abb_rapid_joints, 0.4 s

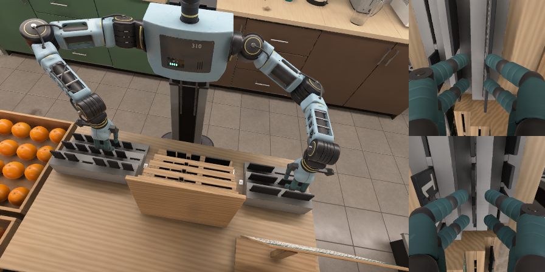R joints 104 70 -119 123 86 -74 -124, 387 -269 958, -1 1 -100, -100 6 1, 19, tips 19 -18 131, 19 17 131, -19 17 131, -19 -18 131. L joints 44 64 -35 85 -109 101 7, 483 444 993, -1 -1 -100, 100 -7 -1, 19, tips 19 18 131, 19 -17 131, -19 -17 131, -19 18 131. Torso joints 761. Base. Camera 858 75 1754, -58 3 -82, -8 99 9
T_ROB_R: MoveAbsJ [104.4,70.4,-119.4,123.4,85.8,-73.9,-124.3], vmax, fine, tool0;
T_ROB_R: g_MoveTo 18.6;
T_ROB_R: Set_thumb [18.6,-17.7,131.0];
T_ROB_R: Set_index [18.6,17.1,130.9];
T_ROB_R: Set_middle [-18.6,17.2,131.0];
T_ROB_R: Set_ring [-18.6,-17.7,130.9];
T_ROB_L: MoveAbsJ [44.3,63.5,-34.7,85.3,-109.5,100.8,6.7], vmax, fine, tool0;
T_ROB_L: g_MoveTo 18.8;
T_ROB_L: Set_thumb [18.6,17.6,130.7];
T_ROB_L: Set_index [18.6,-17.5,131.2];
T_ROB_L: Set_middle [-18.6,-17.4,131.2];
T_ROB_L: Set_ring [-18.6,17.6,131.0];
Set_torso [761.0];
Set_base [0.0,0.0,0.0];

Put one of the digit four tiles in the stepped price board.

T_ROB_R: MoveAbsJ [100.6,71.1,-122.2,119.7,81.8,-69.1,-127.1], vmax, fine, tool0;
T_ROB_R: g_MoveTo 18.5;
T_ROB_R: Set_thumb [18.6,-18.0,130.4];
T_ROB_R: Set_index [18.6,17.0,131.0];
T_ROB_R: Set_middle [-18.6,17.3,131.0];
T_ROB_R: Set_ring [-18.6,-17.9,130.9];
T_ROB_L: MoveAbsJ [49.9,59.4,-37.1,69.0,-114.4,98.0,-5.2], vmax, fine, tool0;
T_ROB_L: g_MoveTo 19.1;
T_ROB_L: Set_thumb [18.6,17.9,130.5];
T_ROB_L: Set_index [18.6,-17.7,130.9];
T_ROB_L: Set_middle [-18.6,-18.1,131.0];
T_ROB_L: Set_ring [-18.6,18.0,130.4];
Set_torso [762.6];
